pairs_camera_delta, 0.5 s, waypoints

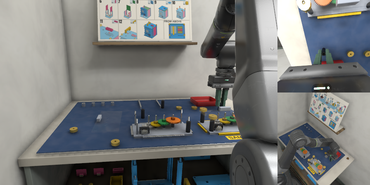R 352 47 741, 0 97 25, -100 2 -8, 13. Base. Camera 1074, 0 -97 -25

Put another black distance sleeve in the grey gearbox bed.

position x=-141 y=-29 z=-110 rotation rx=+0.1 ry=+9.7 rz=+2.4 grip=-13 | base forward=+0 left=+0 turn_left=+0.0
